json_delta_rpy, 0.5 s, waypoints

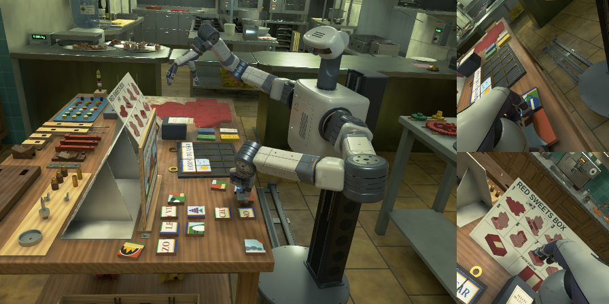R 534 -324 279, 0 0 -100, 100 0 0, 96, tips 15 -12 123, 21 106 124, 4 106 125, -13 107 122, -28 104 102. L 389 194 31, 0 0 -100, 18 98 0, 30, tips 15 -15 124, 15 -78 125, 7 -43 69, -10 -40 62, -21 -40 56. Base. Camera 718 1161 667, -24 -87 -43, -97 23 6

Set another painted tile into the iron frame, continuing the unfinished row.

{"right": {"position": {"x": 0.0, "y": -0.3, "z": 0.0}}, "left": {"position": {"x": 22.5, "y": -82.2, "z": 37.5}, "rotation": {"roll": 2.9, "pitch": -0.5, "yaw": 1.7}, "grip": 0.17, "thumb": {"thumb_x": 0.0, "thumb_y": -7.6, "thumb_z": -1.1}, "index": {"index_x": 0.3, "index_y": 7.5, "index_z": -0.9}, "middle": {"middle_x": 0.0, "middle_y": 0.0, "middle_z": -5.8}, "ring": {"ring_x": 0.1, "ring_y": -0.8, "ring_z": -4.6}, "little": {"little_x": -0.4, "little_y": -1.1, "little_z": -4.0}}, "base": {"forward": 0.0, "left": 0.2, "turn_left": 0.0}}
